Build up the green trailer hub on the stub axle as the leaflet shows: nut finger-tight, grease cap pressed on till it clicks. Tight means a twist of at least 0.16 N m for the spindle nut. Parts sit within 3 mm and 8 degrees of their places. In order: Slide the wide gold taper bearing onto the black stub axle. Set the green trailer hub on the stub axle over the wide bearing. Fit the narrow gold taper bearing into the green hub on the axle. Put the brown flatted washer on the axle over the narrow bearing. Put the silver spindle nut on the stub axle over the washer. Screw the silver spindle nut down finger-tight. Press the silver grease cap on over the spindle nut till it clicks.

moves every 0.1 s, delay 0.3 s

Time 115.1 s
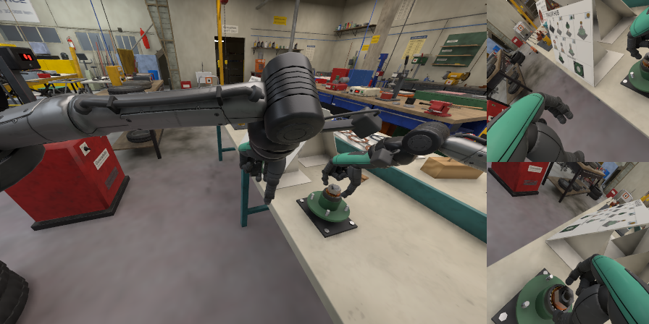C532 R568579341500600500446500584026t516518624i515575625m507543574r490540566l479539560e626540250 L514558316500600500505500400052t515487625i524420625m507420625r490460566l478461559e429519285

Ri499495500
Rt499504500i499495500
Rt499504500i500500499
Rt499504500i500501500
Rt501507499i502490498l500500499
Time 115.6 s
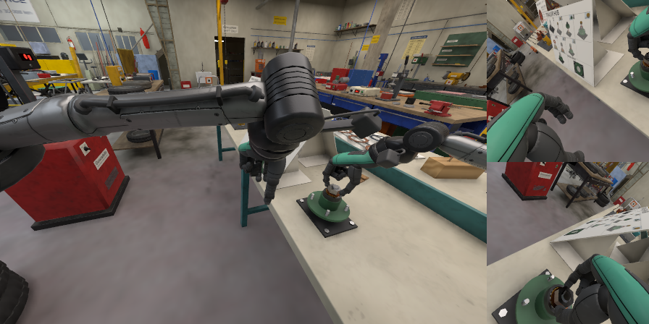C532 R568579341500600500441500581017t516524624i515569626m507543574r490540566l479539560e626539250 L514558316500600499505500400052t515487625i524420625m507420625r490460566l478461559e429519285

Rt502522493i504473492m500500498r500500498l500500498
Rt504536484i507460481m500500497r500500497l501500497
Rt505539481i508458478m500500497r500500497
Rt504540480m500500497r500500497l501501497
R500499499500502500500t504540481m500500497r500500497
R500499500500513500500i508458478m500500497r500500497l500500498
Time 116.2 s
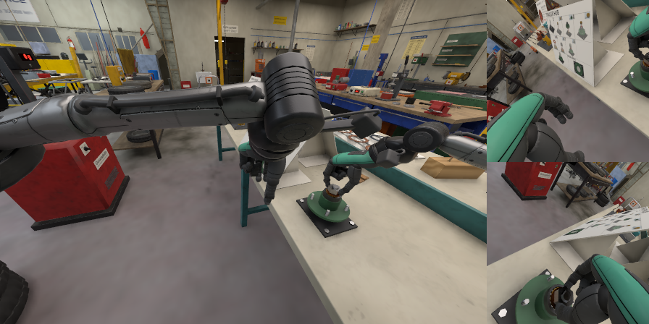C532 R568579341500600500441500581012t516527624i515566625m507543572r490540564l479539558e626539250 L514558316500600499505499400052t515487625i524420625m507420625r490460566l478461559e429519285

R500499500500525500500t505539481m500500497r500500497l500500498
R500499500500532500500
R500499500500533500500m500500497r500501497l500501498
R500499500500534500500
R500499500500534500500
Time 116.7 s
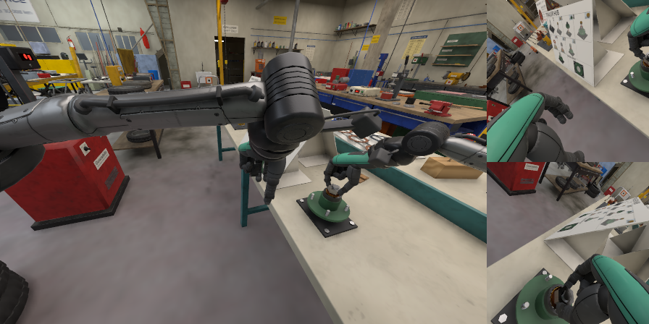C532 R569579341500600500455500590012t515528624i515567625m507543568r490540560l479539554e626540249 L514558316500600499505499400052t515487625i524420625m507420625r490460566l478461559e429519285

R500499500500534500500m500501498r499501499l500501499
R500499500500534500500e492478521
R500499499499534500500
R500499499499534500500m500501499r500501499l500501499
R500499499500534500500
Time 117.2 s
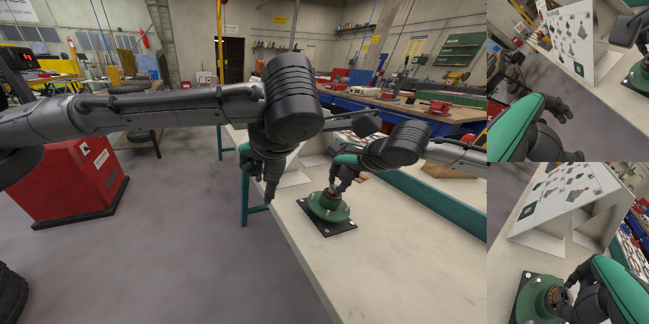C532 R569579341500600501512499599012t515528624i516567625m507544564r490541557l479541552e625534254 L514558316500600499505499400052t515487625i524420625m507420625r490460566l478461559e429519285

R500499499500534500500
R500499499499533500500
R500499499499533500500
R500499499500534500500
R500499499500534500500e478490523
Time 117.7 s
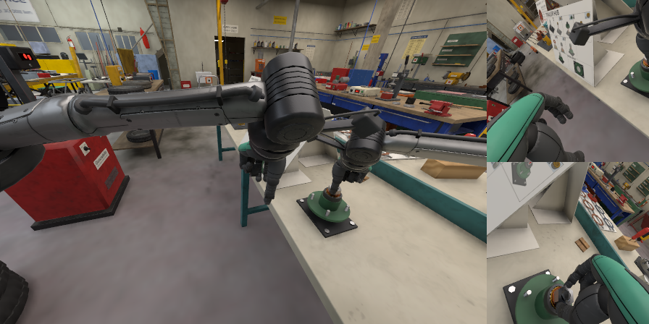C532 R568579341500600501566499575013t515529624i516567625m507545563r490542556l478542551e617521266 L514558316500600499505499400052t515487625i524420625m507420625r490460566l478461559e429519285

R500499499499533500500e477489521
R500499498499533500500e476486518
R501498498500534500500t508539481r500501500
R501498497500532500500e478488513
R500498497500521501500t512539481
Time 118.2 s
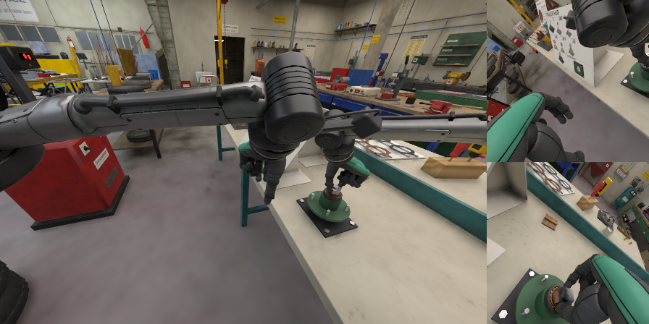C532 R568579341500600500598500521012t513529624i516567625m507545563r490542556l478542551e603512280 L514558316500600499505499400052t515487625i524420625m507420625r490460566l478461559e429519285

R500498497
Rt515539481i506459479
hold
Rt512530488i504467486
R500498498t503511497i500488497
